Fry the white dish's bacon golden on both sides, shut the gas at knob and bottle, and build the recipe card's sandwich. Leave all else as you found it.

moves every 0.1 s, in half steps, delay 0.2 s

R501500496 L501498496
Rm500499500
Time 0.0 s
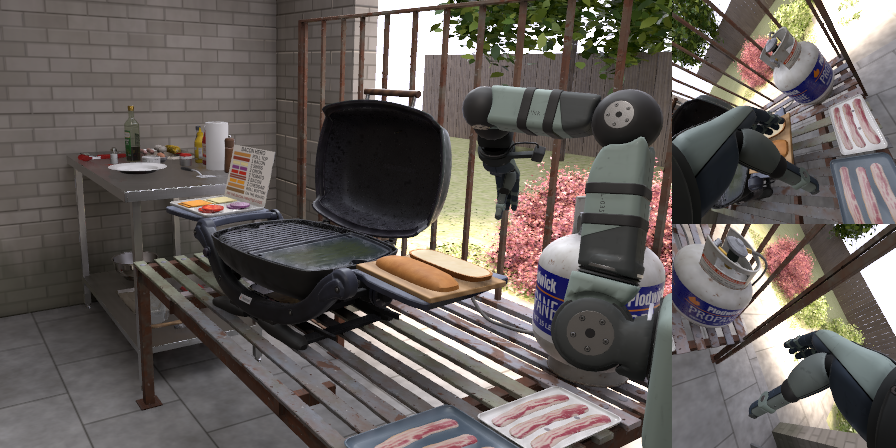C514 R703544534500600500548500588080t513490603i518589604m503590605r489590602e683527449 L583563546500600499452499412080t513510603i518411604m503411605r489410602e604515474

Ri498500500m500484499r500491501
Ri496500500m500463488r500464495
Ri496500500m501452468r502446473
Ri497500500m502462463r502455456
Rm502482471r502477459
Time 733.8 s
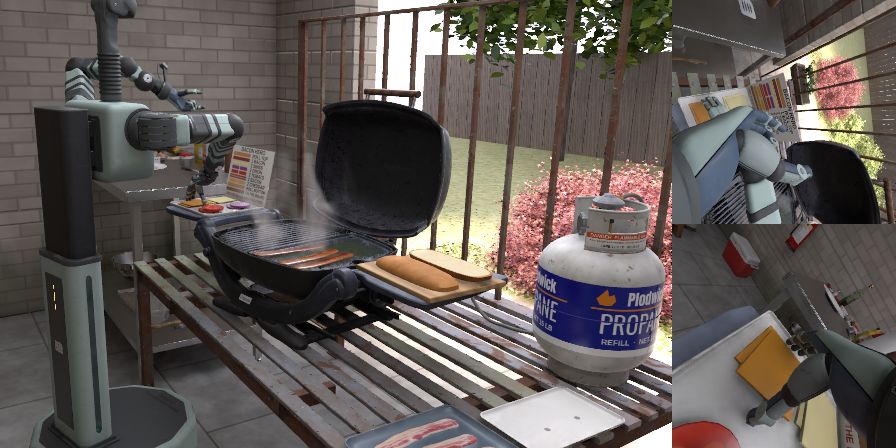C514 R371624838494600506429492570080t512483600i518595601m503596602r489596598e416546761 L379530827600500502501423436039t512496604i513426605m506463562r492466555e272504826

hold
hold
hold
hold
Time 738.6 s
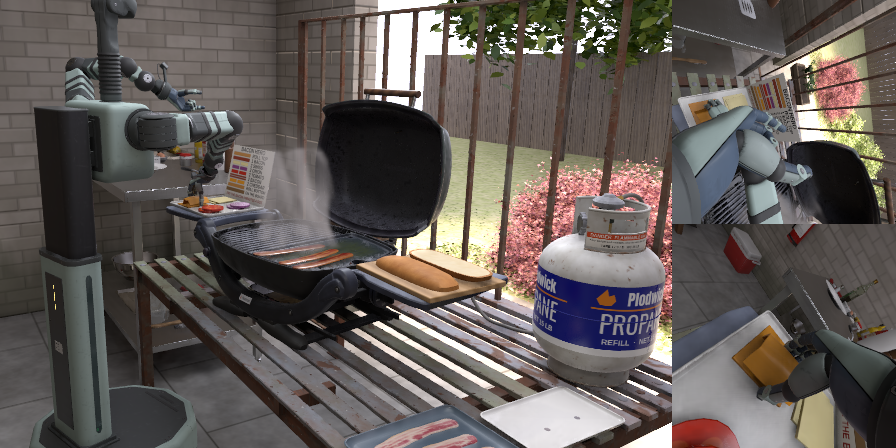C514 R371623837496600504431495572056t513507606i518575606m503577605r490578602e415544761 L379530827600500502501423436039t512496604i513426605m506463562r492466555e272504826

R500492498t500499499r500499500
R499492496t500501500i500499500m500498500
R499492496t500502500i500498500r500499500
Rt500503500m500498500
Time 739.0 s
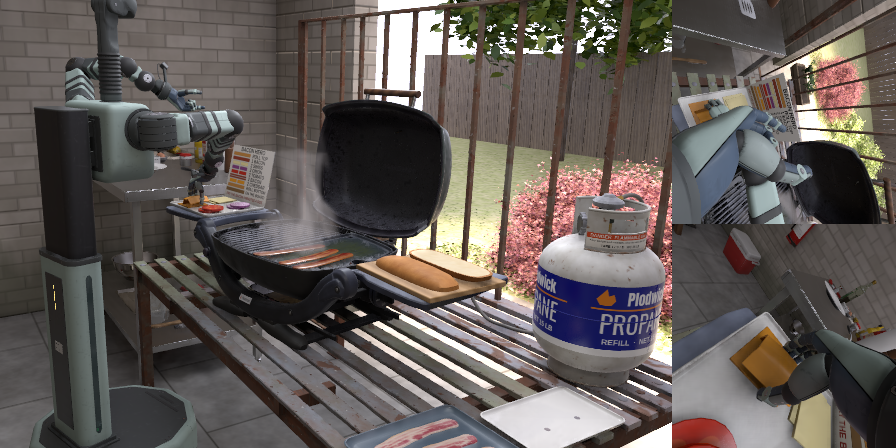C514 R371621837496600504431495572056t513506605i518574606m503576605r490578602e415543761 L379530827600500502501423436039t512496604i513426605m506463562r492466555e272504826

Ri500498500m500498500r500499500
Ri500498500
R500498498t500503500i500497500m500498500r500499500
hold
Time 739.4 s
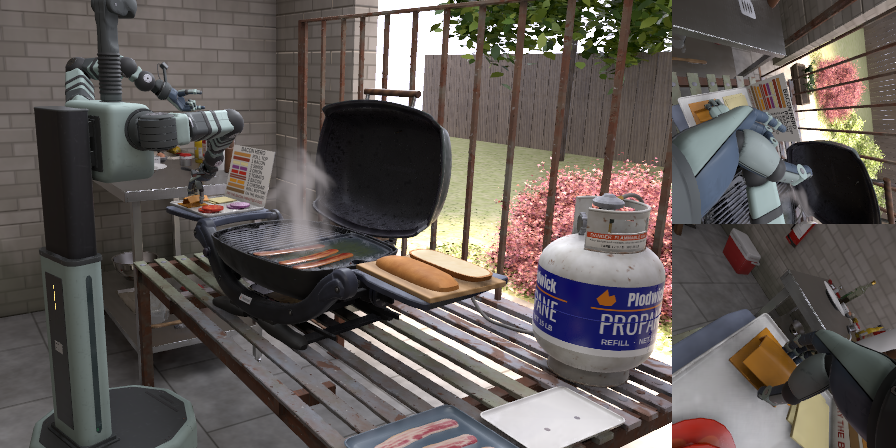C514 R371621837496600504431495572053t513508605i518573606m503574605r490577602e416543761 L379530827600500502501423436039t512496604i513426605m506463562r492466555e272504826

Rt500501500i500499500
Rt500497500i500502500m500501500
Rt500495500i500504500m500502500
Rt500494500
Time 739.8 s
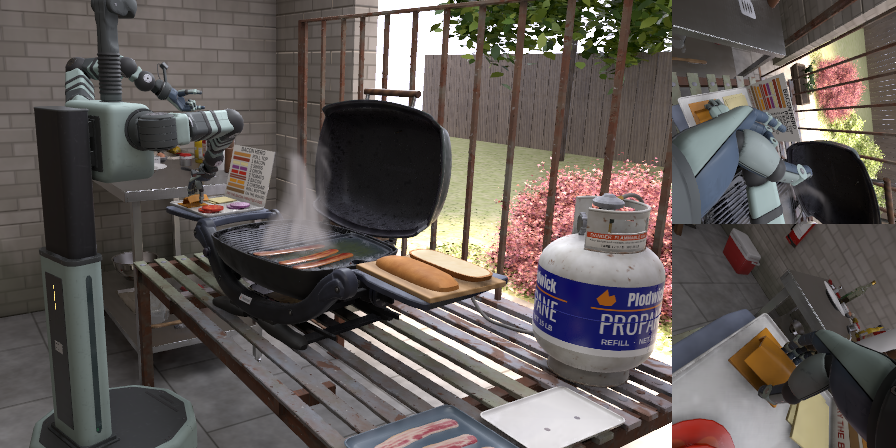C514 R371621837496600504431495572051t513508605i518572606m503573605r490576602e415543761 L379530827600500502501423436039t512496604i513426605m506463562r492466555e272504826

hold
Rt500499500
hold
Ri500501500r500499500
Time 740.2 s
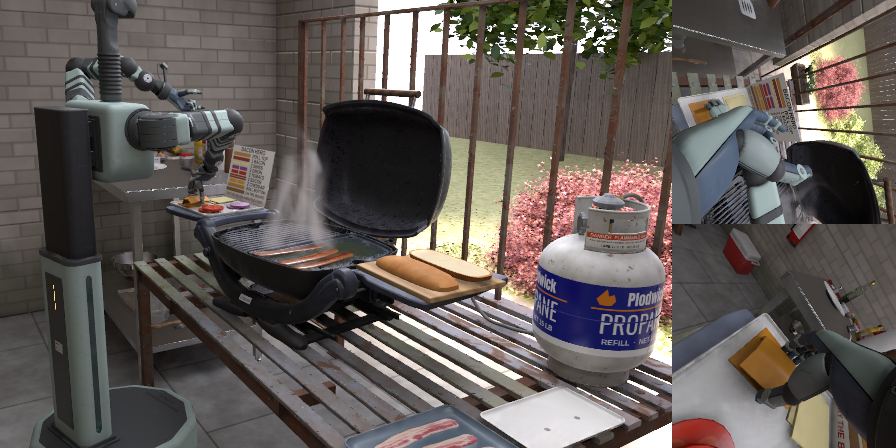C514 R371621837496600504431495572060t513503605i518575606m503575605r490576602e415543761 L379530827600500502501423436039t512496604i513426605m506463562r492466555e272504826

Rt500504500i500499500m500499500r500495500
Rr500494500
Rt500505500i500498500m500498500
Rt500504500i500498500
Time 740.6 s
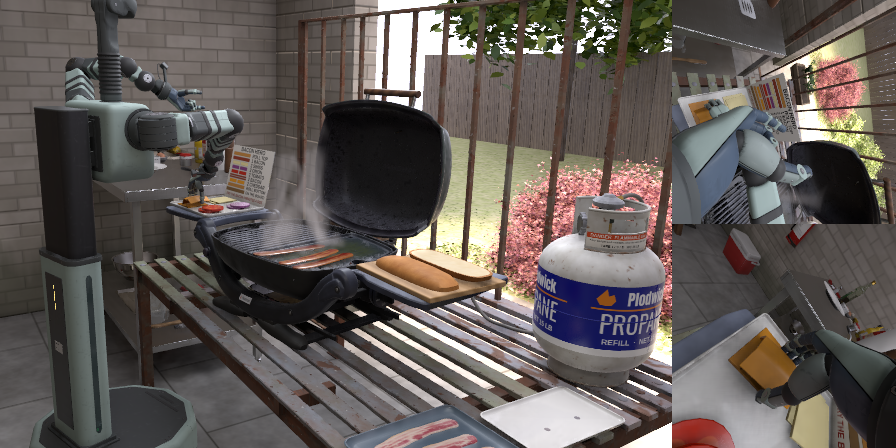C514 R371621837496600504431495572058t513505605i518575606m503575605r490573602e415543761 L379530827600500502501423436039t512496604i513426605m506463562r492466555e272504826

Rt500505500i500497500m500497500r500498500
Rt500505500i500496500m500497500r500497500
Rt500505500m500496500r500496500
R501500496t500505500i500496500m500496500r500496500
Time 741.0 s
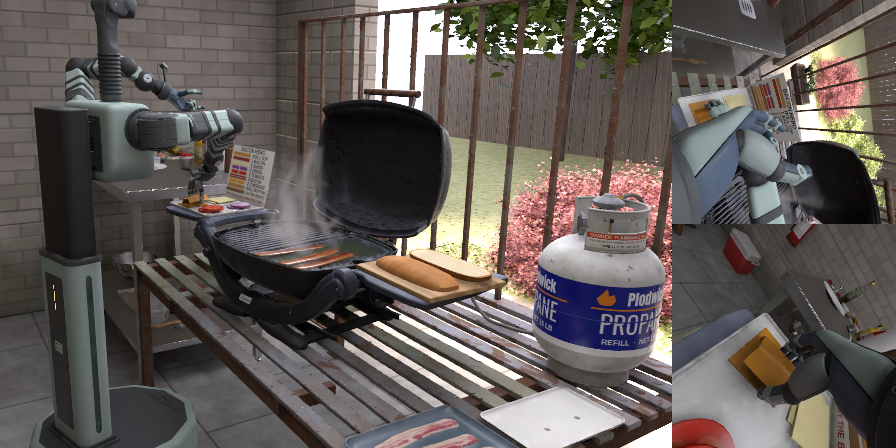C514 R371621838496600504431495572051t513509605i518572606m503572605r490570602e415543761 L379530827600500502501423436039t512496604i513426605m506463562r492466555e272504826

Rt500505500i500496500m500496500r500496500
Rt500505499i500496499m500496499r500496500
Rt500505499i500496499m500496499r500496500
R500500498t500505499i500496499m500496499r500496500
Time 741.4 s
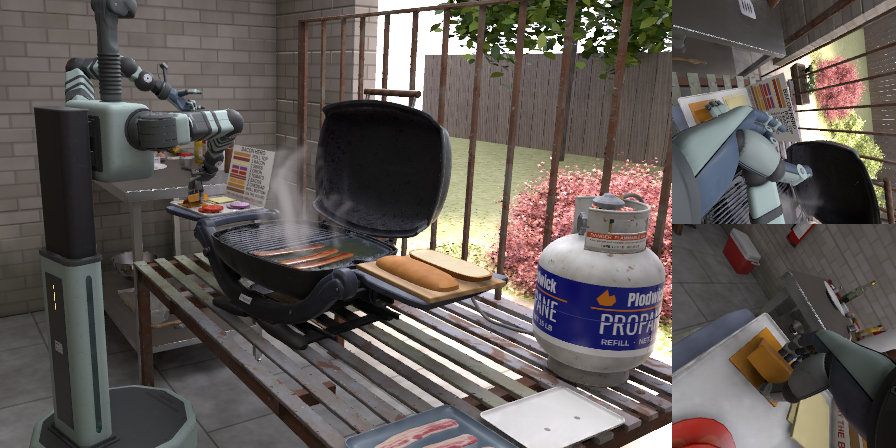C514 R371621837496600504431495572042t513513605i518568606m503568605r490566602e416543761 L379530827600500502501423436039t512496604i513426605m506463562r492466555e272504826

Ri500496500m500496500r500496500
Rt500504500r500498500
Ri500497500m500497500
Rt500504500i500497500m500497500r500499500
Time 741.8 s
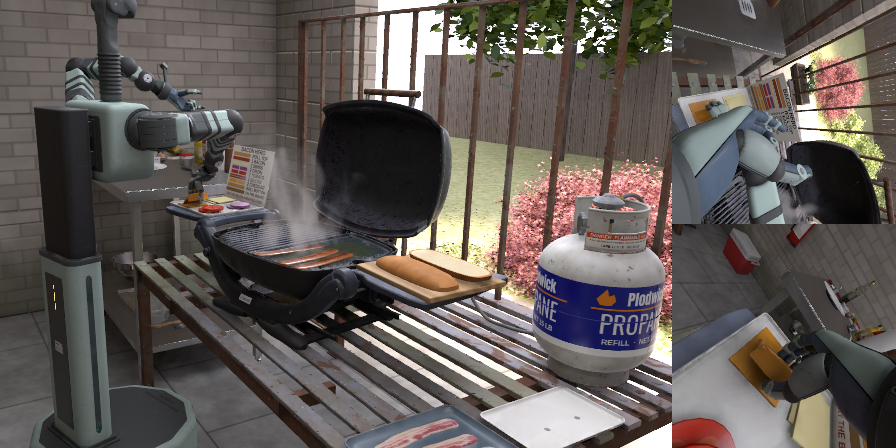C514 R371621838496600504431495572035t513517604i518564605m504564605r490562602e415543761 L379530827600500502501423436039t512496604i513426605m506463562r492466555e272504826

Ri500497500m500496500
Rt499503500i500497500
Rt499503500i500497500m500497500
Rt500504500i500497500m500497500
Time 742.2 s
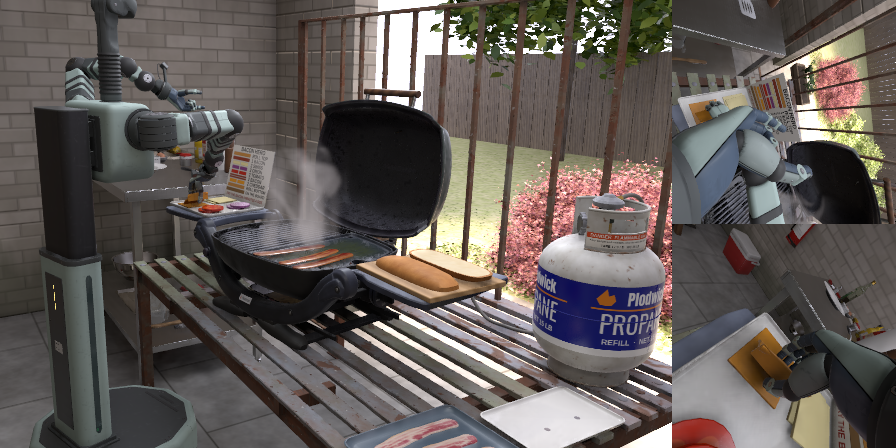C514 R371621838496600504431495572029t513520604i518562605m504561605r490561602e415543761 L379530827600500502501423436039t512496604i513426605m506463562r492466555e272504826

Ri500497500m500497500
Rt500504499i500497500m500497500r500499500
Ri500497499m500496499
Rt500503499i500497499
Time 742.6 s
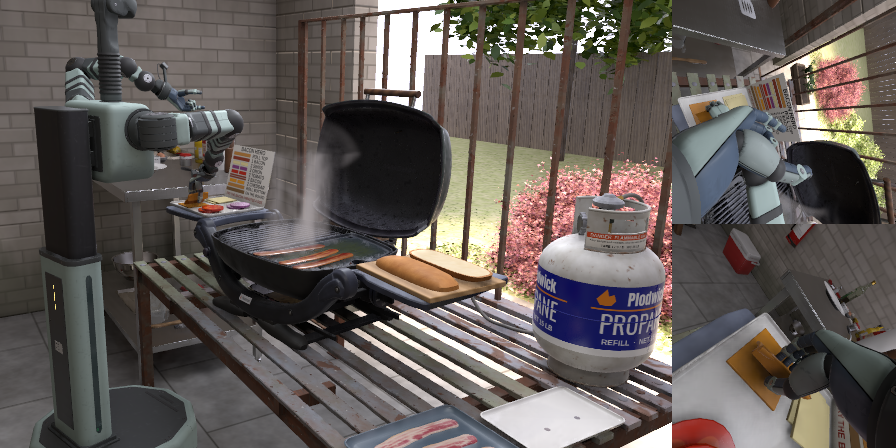C514 R371621838496600504431495572024t513523604i518559605m504559605r490561602e415543761 L379530827600500502501423436039t512496604i513426605m506463562r492466555e272504826

hold
Rt500502500m500499500
R499498496
Rm500499500
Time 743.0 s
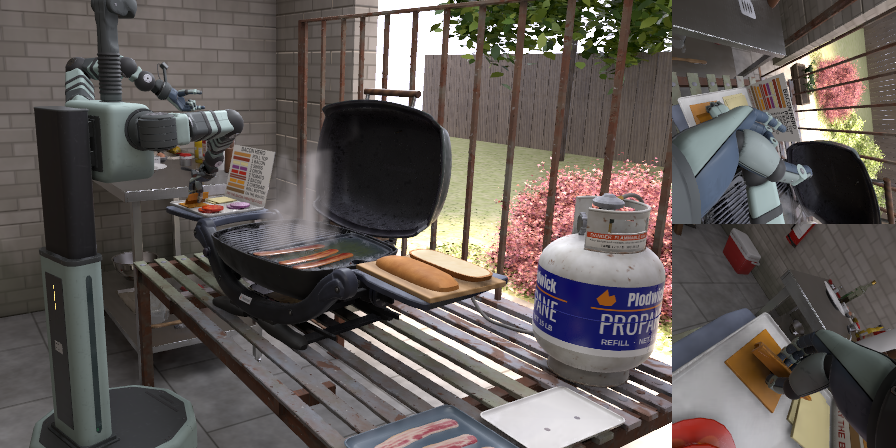C514 R371621838496600504431495572019t513525603i518557604m504556604r490560602e415543761 L379530827600500502501423436039t512496604i513426605m506463562r492466555e272504826

Ri500498500m500498500
hold
hold
Rt500502499
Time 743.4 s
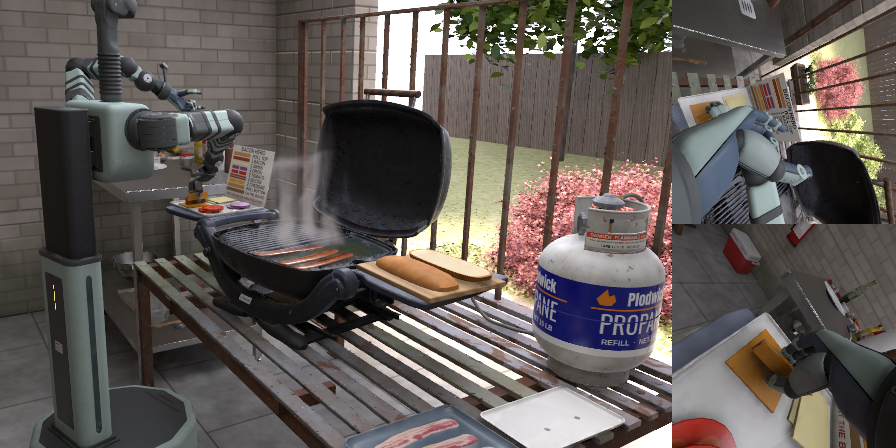C514 R371621837496600504431495572017t513525604i518555604m504555604r490560602e415543761 L379530827600500502501423436039t512496604i513426605m506463562r492466555e272504826

Ri500499500m500499500
Rt500502500
hold
hold
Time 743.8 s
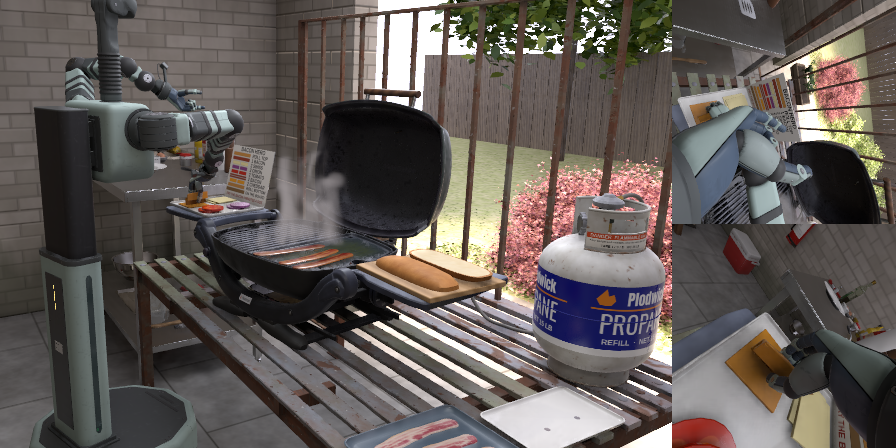C514 R371621837496600504431495572016t513526603i518555604m504555605r490560602e415543761 L379530827600500502501423436039t512496604i513426605m506463562r492466555e272504826

Rt500502500i500498500m500499500
hold
R500496498m500498500
R500492498i500498500
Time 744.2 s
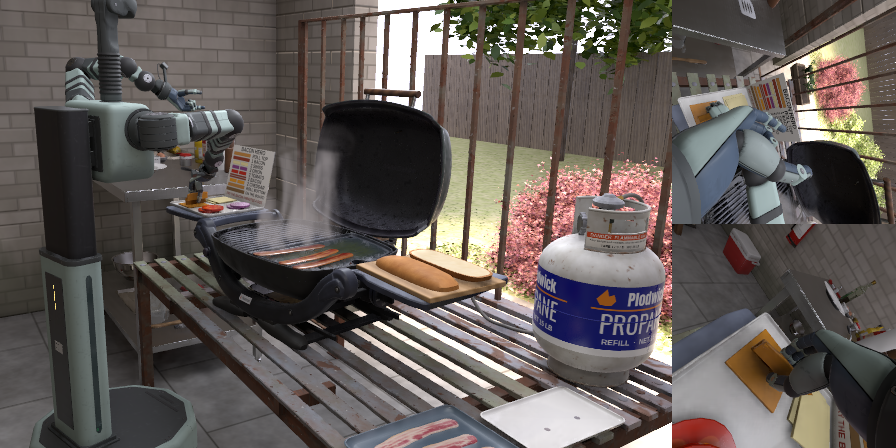C514 R371621837496600504431495572014t513527604i518554605m504554605r490560602e415543761 L379530827600500502501423436039t512496604i513426605m506463562r492466555e272504826

R499488496
R501486496t499500500i500499500
R501486496t499499500
R499486496i500501500
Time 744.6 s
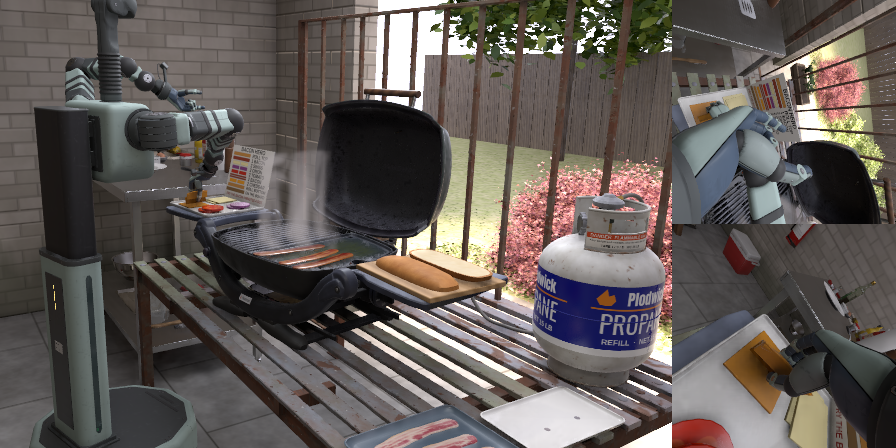C514 R371619837496600504431495572013t513527604i518553605m504553605r490560602e416542761 L379530827600500502501423436039t512496604i513426605m506463562r492466555e272504826

R500486498
R502488498t500499500
hold
hold
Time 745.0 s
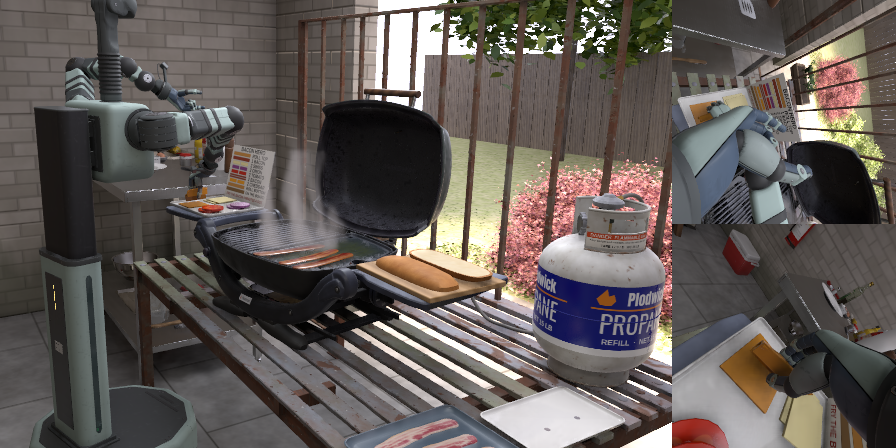C514 R371617837496600504431495572015t513526604i518554605m504553605r490560602e416540761 L379530827600500502501423436039t512496604i513426605m506463562r492466555e272504826

hold
hold
Rt501502500
hold
